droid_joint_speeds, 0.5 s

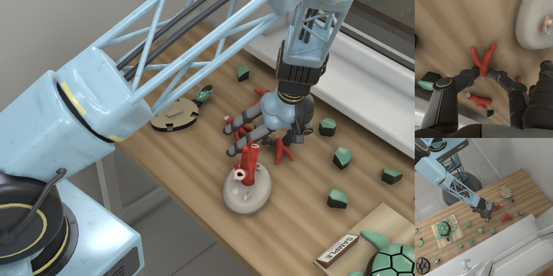R joints 26 57 28 107 -45 18 -105, 720 -8 24, 14 15 -98, -72 70 1, 13, tips 0 -21 175, 30 119 162, 0 16 177, -30 119 161. Torso joints 559. Base. Camera -104 -457 945, 55 45 -71, 64 -77 1

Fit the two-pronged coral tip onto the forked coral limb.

[0.11, -0.09, 0.14, 0.02, 0.09, 0.17, -0.05, 1.00, 0.000, -0.025, 0.015, 0.000, -0.024, 0.016, 0.000, 0.032, 0.027, 0.000, -0.023, 0.015, 0.000, 0.000, 0.000, 0.000]
